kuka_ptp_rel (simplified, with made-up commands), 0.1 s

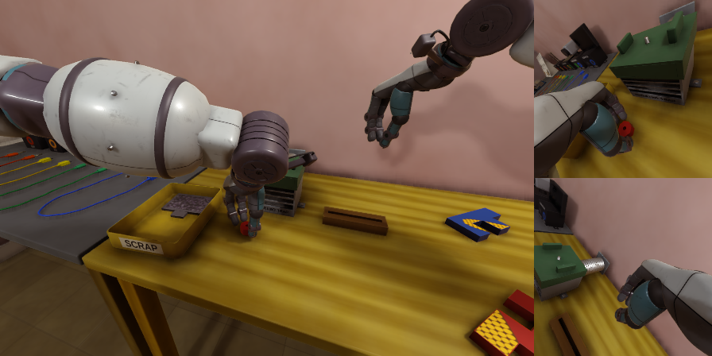R joints 141 55 -79 105 80 -75 37, 789 -215 218, 10 3 -99, 96 27 11, 15, tips 21 40 153, 30 76 154, 6 76 154. L joints 152 36 -109 123 75 -96 122, 670 97 32, -1 -1 -100, -79 -61 1, 39, tips 22 -28 153, 30 -88 155, 6 -87 155. Torso joints 278. Base. Head 5 27. Camera 270 9 355, 89 8 -45, 9 -100 0

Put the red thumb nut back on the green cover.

R: GRIP(15.0)
L: PTP_REL {A1 -0.24, A2 0.00, A3 -0.10, A4 0.04, A5 -0.26, A6 0.08, A7 0.14}
L: GRIP(31.1)
L: SET_thumb({thumb_x 0.1, thumb_y -1.8, thumb_z 0.0})
L: SET_index({index_x 0.0, index_y 1.9, index_z 0.0})
L: SET_middle({middle_x 0.0, middle_y 1.6, middle_z 0.0})
